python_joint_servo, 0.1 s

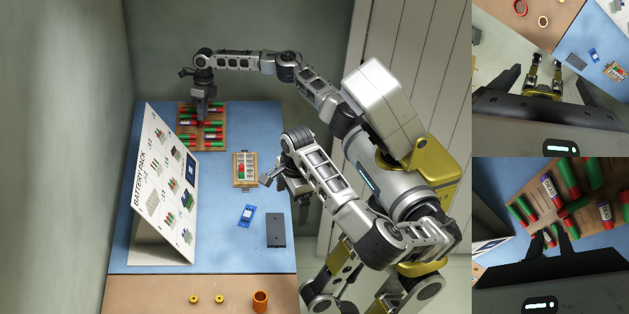R joints 104 84 -114 50 111 -83 4, 350 -655 79, 12 19 -97, -63 -75 -22, 27. L joints 126 19 -87 96 -54 100 -98, 341 23 335, 0 0 -100, 0 -100 0, 110. Torso joints 409. Base. Camera 831 918 1484, -26 -67 -70, -93 36 0
right.servo_j([1.810, 1.464, -1.998, 0.876, 1.940, -1.455, 0.063])
right.gripper.move(0.027)
left.servo_j([2.195, 0.329, -1.516, 1.678, -0.947, 1.743, -1.717])
left.gripper.move(0.110)
torso.move(0.409)
base.move(0.000, 0.000, 0.000)

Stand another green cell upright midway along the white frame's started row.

right.servo_j([1.780, 1.464, -1.980, 0.837, 1.901, -1.344, -0.082])
